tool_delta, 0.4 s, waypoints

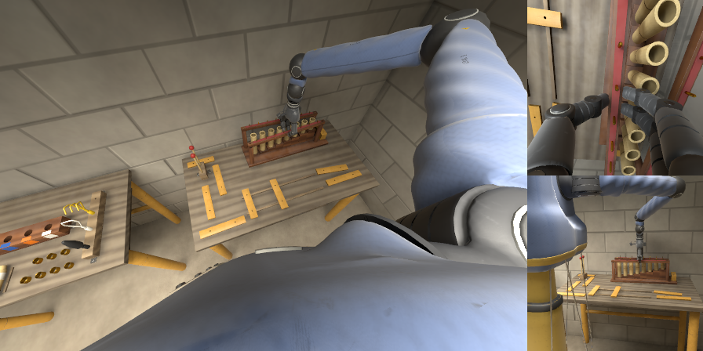R 139 729 740, -1 100 3, -39 -3 92, 16, tips 0 -19 175, 15 19 177, -15 18 177. Base. Head -16 58. Camera 929, 0 85 52, 100 0 0

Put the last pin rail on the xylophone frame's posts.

R500499506500500500485t500513495i500489496m500489496 B500500500
